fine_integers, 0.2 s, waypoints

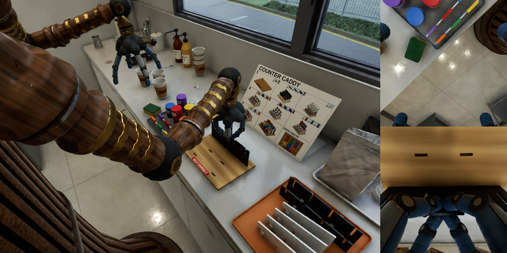R 648 49 967, 2 0 -100, 72 70 1, 10, tips 0 -15 178, 14 -2 177, -2 14 179, -15 2 178. L 443 465 1182, 0 0 -100, 0 -100 0, 195, tips 0 110 179, 110 0 179, 0 -110 179, -110 0 179. Base. Camera 174 -486 1641, 36 67 -65, 84 -54 -9
64760,4895,96718,12150,28760,76,989,0,-1505,17833,1381,-186,17738,-209,1444,17883,-1521,153,17840,44261,46482,118184,31392,1,-29,19540,0,10974,17884,10983,4,17879,0,-10968,17886,-10978,3,17881,0,0,0

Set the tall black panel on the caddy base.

64818,4877,97217,12153,28744,98,2126,0,-2305,17833,2281,-86,17838,-9,2343,17883,-2321,53,17840,44265,46476,118199,31396,0,-11,19540,0,10974,17884,10984,4,17879,0,-10968,17887,-10978,3,17881,8,8,-1
